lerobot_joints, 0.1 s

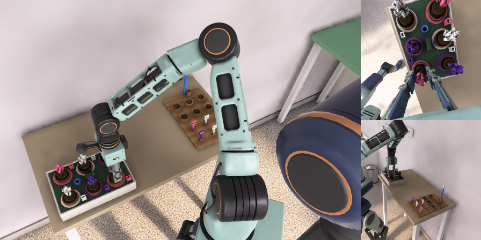R joints -111 -53 -112 124 -66 54 -6, 413 -102 96, 0 0 -100, 72 -70 0, 33. Torso joints 389. Base. Camera 117 355 1018, 13 -63 -77, -96 -28 7
{"j1.pos": -111.2, "j2.pos": -53.5, "j3.pos": -112.0, "j4.pos": 123.5, "j5.pos": -66.0, "j6.pos": 54.5, "j7.pos": -6.3, "grip.pos": 24, "t1.pos": 388.8, "forward.pos": 0.0, "left.pos": 0.0, "turn_left.pos": 0.0}

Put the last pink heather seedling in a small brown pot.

{"j1.pos": -111.9, "j2.pos": -54.1, "j3.pos": -113.3, "j4.pos": 123.6, "j5.pos": -67.4, "j6.pos": 53.6, "j7.pos": -5.4, "grip.pos": 24, "t1.pos": 388.8, "forward.pos": 0.0, "left.pos": 0.0, "turn_left.pos": 0.0}
